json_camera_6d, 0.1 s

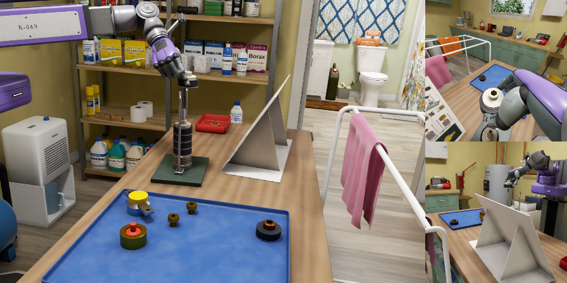R -74 -173 1058, 49 81 32, 6 34 -94, 28, tips 15 12 122, 15 78 123, 7 33 70, -8 28 64, -17 31 57. Base. Camera 503, 5 -94 -34
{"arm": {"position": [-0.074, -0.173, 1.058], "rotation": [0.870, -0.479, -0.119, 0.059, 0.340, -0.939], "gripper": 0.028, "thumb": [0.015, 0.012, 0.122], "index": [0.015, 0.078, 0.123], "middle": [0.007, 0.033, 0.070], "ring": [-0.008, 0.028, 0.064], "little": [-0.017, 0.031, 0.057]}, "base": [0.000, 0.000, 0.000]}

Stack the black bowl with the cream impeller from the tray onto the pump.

{"arm": {"position": [-0.086, -0.179, 1.087], "rotation": [0.874, -0.469, -0.131, 0.044, 0.345, -0.937], "gripper": 0.013, "thumb": [0.015, 0.024, 0.120], "index": [0.016, 0.065, 0.122], "middle": [0.007, 0.032, 0.071], "ring": [-0.008, 0.029, 0.063], "little": [-0.016, 0.031, 0.058]}, "base": [0.000, 0.000, 0.000]}
